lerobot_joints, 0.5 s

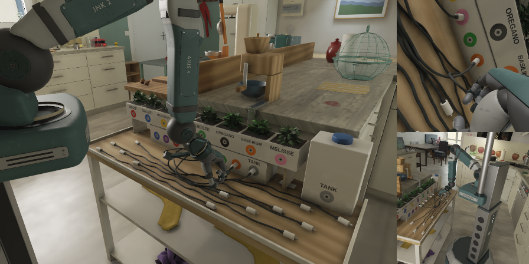R joints -1 55 128 -43 -40, 494 -6 48, 15 -38 -91, 85 52 -8, 13, tips 17 27 106, 17 67 108, 6 43 74. Torso joints 664. Base. Camera 143 -571 504, 40 83 -39, 90 -44 -1
{"j1.pos": -0.5, "j2.pos": 55.3, "j3.pos": 128.4, "j4.pos": -42.9, "j5.pos": -39.6, "grip.pos": 14, "thumb_x.pos": 16.9, "thumb_y.pos": 27.0, "thumb_z.pos": 106.5, "index_x.pos": 17.2, "index_y.pos": 67.2, "index_z.pos": 107.9, "middle_x.pos": 5.9, "middle_y.pos": 43.1, "middle_z.pos": 73.6, "t1.pos": 663.8, "forward.pos": 0.0, "left.pos": 0.0, "turn_left.pos": 0.0}

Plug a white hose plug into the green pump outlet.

{"j1.pos": -0.7, "j2.pos": 59.3, "j3.pos": 127.5, "j4.pos": -49.0, "j5.pos": -43.3, "grip.pos": 14, "thumb_x.pos": 17.1, "thumb_y.pos": 27.1, "thumb_z.pos": 106.4, "index_x.pos": 16.6, "index_y.pos": 67.1, "index_z.pos": 108.2, "middle_x.pos": 5.8, "middle_y.pos": 43.4, "middle_z.pos": 73.5, "t1.pos": 663.6, "forward.pos": 0.0, "left.pos": 0.0, "turn_left.pos": 0.0}
